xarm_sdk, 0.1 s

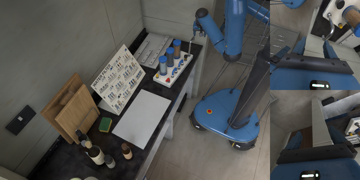R 355 -83 958, 27 13 -95, -43 90 0, 94. L 336 163 1001, 23 -24 -94, 70 71 -1, 60. Base. Camera -616 1003 1988, 59 -17 -79, -43 -89 -13
right.set_servo_cartesian([355.1, -82.8, 957.5, -180.0, 17.4, -154.2])
right.set_gripper_position(850)
left.set_servo_cartesian([335.6, 162.8, 1000.8, -179.4, 19.2, 135.8])
left.set_gripper_position(544)
base.move(0.0, 0.0, 0.0)

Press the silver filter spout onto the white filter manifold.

right.set_servo_cartesian([355.5, -82.5, 957.4, -180.0, 17.4, -154.2])
left.set_servo_cartesian([322.2, 142.2, 997.6, -179.3, 18.4, 144.3])
base.move(0.1, -0.1, 0.0)
